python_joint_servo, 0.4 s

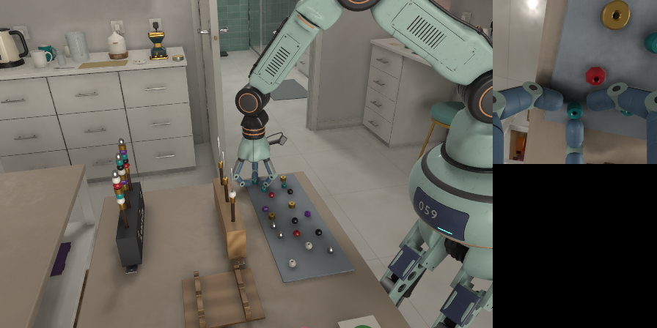R joints 40 41 98 10 35 -106, 375 -341 0, 0 0 -100, 53 85 0, 26, tips 0 -21 133, 18 11 133, -18 10 133. Torso joints 254. Base. Camera 816 456 562, -41 -78 -48, -88 48 -3
arm.servo_j([0.697, 0.720, 1.705, 0.176, 0.602, -1.853])
arm.gripper.move(0.026)
arm.move_thumb(0.000, -0.021, 0.133)
arm.move_index(0.018, 0.011, 0.133)
arm.move_middle(-0.018, 0.010, 0.133)
torso.move(0.254)
base.move(0.000, 0.000, 0.000)

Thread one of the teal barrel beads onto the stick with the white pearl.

arm.servo_j([0.697, 0.721, 1.704, 0.177, 0.602, -1.853])
arm.gripper.move(0.011)
arm.move_thumb(0.000, -0.013, 0.133)
arm.move_index(0.011, 0.006, 0.133)
arm.move_middle(-0.011, 0.006, 0.133)
